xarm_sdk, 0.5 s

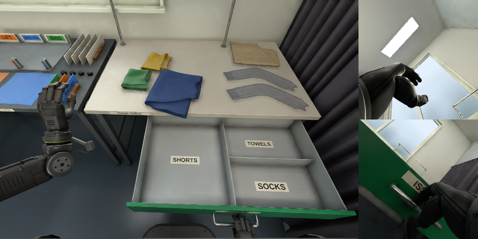R 183 -205 679, 71 -2 -71, 71 -2 71, 38, tips 13 14 104, 18 64 105, 3 65 105, -11 65 102, -23 67 92. L 479 323 1061, 100 -1 3, 3 0 -100, 32, tips 13 -17 104, 18 -62 106, 4 -62 106, -10 -62 102, -23 -64 92. Base. Head 0 53. Camera 125 2 1393, 60 0 -80, 0 -100 0
right.set_servo_cartesian([183.4, -205.1, 679.0, 135.0, 0.0, 88.2])
right.set_gripper_position(402)
right.move_thumb(12.7, 13.8, 104.4)
right.move_index(17.5, 64.3, 105.1)
right.move_middle(3.0, 64.7, 105.3)
right.move_ring(-10.9, 64.9, 102.2)
right.move_little(-23.0, 66.7, 91.7)
left.set_servo_cartesian([478.6, 322.7, 1060.9, -88.0, -0.3, -90.3])
left.set_gripper_position(337)
left.move_thumb(12.7, -17.1, 104.4)
left.move_index(17.7, -61.6, 105.5)
left.move_middle(3.7, -61.8, 105.6)
left.move_ring(-10.4, -61.8, 102.2)
left.move_little(-23.3, -63.9, 91.8)
base.move(0.0, 0.0, 0.0)
head.move(-0.1, 52.8)

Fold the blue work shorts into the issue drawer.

right.set_servo_cartesian([155.5, -221.8, 709.9, 139.2, 0.2, 97.9])
right.set_gripper_position(527)
right.move_thumb(12.7, 8.3, 104.4)
right.move_index(17.6, 70.3, 105.1)
right.move_middle(3.0, 70.7, 105.3)
right.move_ring(-10.9, 70.9, 102.2)
right.move_little(-23.0, 72.7, 91.7)
left.set_servo_cartesian([478.4, 322.4, 1061.1, -88.1, -0.2, -90.3])
left.set_gripper_position(331)
left.move_thumb(12.6, -17.2, 104.4)
left.move_index(16.9, -60.9, 105.5)
left.move_middle(3.5, -62.2, 105.4)
left.move_ring(-10.0, -61.9, 102.1)
left.move_little(-22.8, -64.2, 92.1)
base.move(-0.2, 0.0, 0.0)
